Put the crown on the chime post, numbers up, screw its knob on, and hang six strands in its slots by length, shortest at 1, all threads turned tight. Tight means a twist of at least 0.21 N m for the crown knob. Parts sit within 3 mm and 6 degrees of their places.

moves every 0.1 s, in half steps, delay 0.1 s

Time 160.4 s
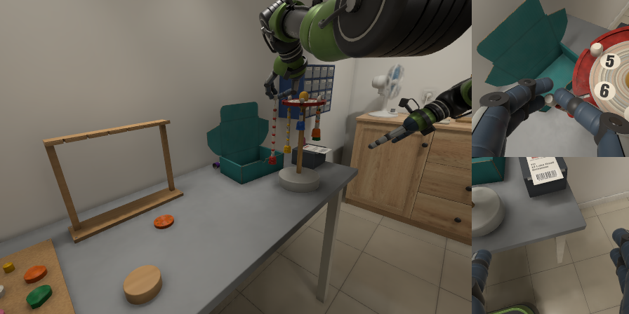C520 R624559432460570559583500556126t500425646i512574647m488574647e622497335 L533517437482570569592536487005t500513645i512494646m488488647e542486317

L542496500
L537500501
L532502500
L522506499
L513510498
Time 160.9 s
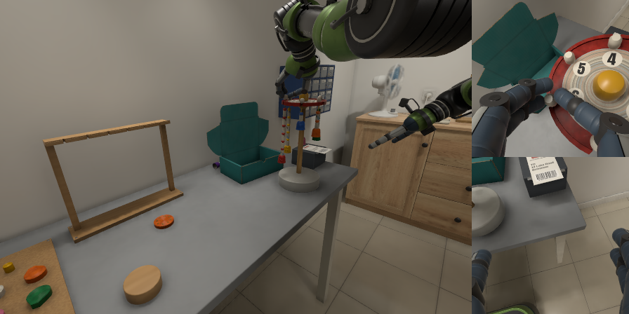C520 R624559432460570559583500556126t500425646i512574647m488574647e622497335 L541517438482570569592536487005t500513645i512494646m488488647e545486317

L506510498
hold
hold
hold
hold
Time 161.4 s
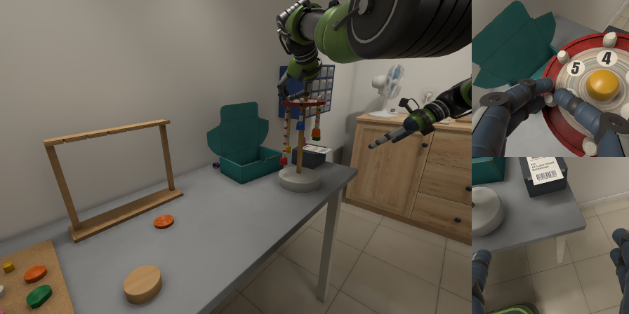C520 R624559432460570559583500556126t500425646i512574647m488574647e622497335 L543519438482570569592536487005t500513645i512494646m488488647e546487317

hold
hold
Lt500499500m500502499
Lt500501500m500501500
Lt500502500i500498500m500498500
